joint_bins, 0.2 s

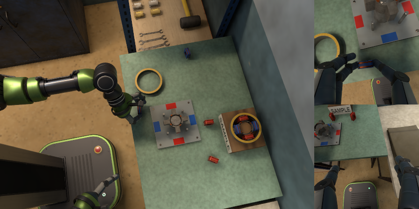R joints 2 -42 130 49 -61 59, 340 -154 129, 64 0 -77, 0 -100 0, 126, tips 0 -75 146, 12 74 147, -12 74 147. L joints 0 -13 103 38 -80 57, 457 152 32, 47 0 -88, -29 -94 -15, 33, tips 0 22 146, 12 -33 146, -12 -22 148. Torso joints 772. Base. Camera 468 -118 982, 6 28 -96, 98 -20 0

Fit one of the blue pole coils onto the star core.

128 128 128 128 128 128 255 128 128 128 128 128 128 128 128 128 128 128 132 128 125 131 36 128 128 128 128 128 128 128 128 128 128 128 128 128
